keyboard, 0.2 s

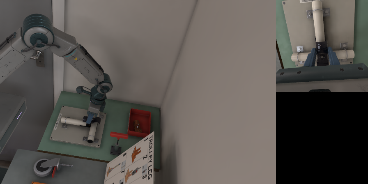R -48 977 897, -18 98 -3, 6 4 100, 32. Base. Camera 1041, 12 65 75, 98 -19 0

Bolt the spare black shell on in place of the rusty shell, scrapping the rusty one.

> a8 f5 s2 x30
